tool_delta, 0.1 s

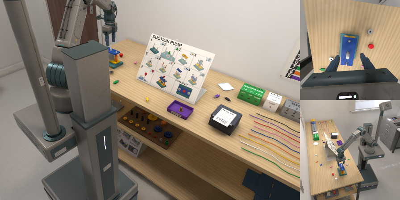R -225 593 1363, -1 100 0, 40 1 92, 65. Base. Camera 751, 4 62 79, 100 -7 0

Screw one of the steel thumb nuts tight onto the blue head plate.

R524541488501501462477 B500500500
